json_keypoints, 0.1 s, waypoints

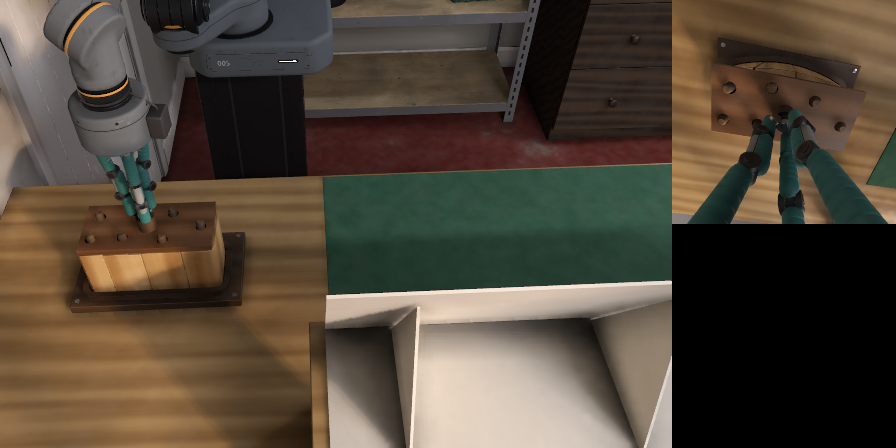R 616 -109 1013, 1 0 -100, -80 60 0, 18. Base. Camera 1332 154 1718, -69 3 -73, 4 100 -1
{"arm": {"points": [614.8, -109.0, 1133.4, 631.2, -119.9, 1013.5, 600.5, -97.1, 1013.3]}, "base": [0.0, 0.0, 0.000]}

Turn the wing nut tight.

{"arm": {"points": [613.7, -108.0, 1134.1, 620.4, -115.5, 1014.1, 609.5, -98.7, 1014.1]}, "base": [0.0, -0.4, 0.000]}
